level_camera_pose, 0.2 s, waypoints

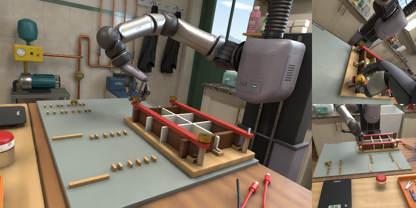R -48 162 670, -1 100 1, 100 1 6, 17, tips 11 24 104, 20 55 105, 5 54 104, -8 36 47. Base. Camera 261, 3 25 97, 99 -12 0
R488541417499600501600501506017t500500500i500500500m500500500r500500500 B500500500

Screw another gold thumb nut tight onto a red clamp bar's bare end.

R488541418500600501588500452003t507523491i499490497m500494498
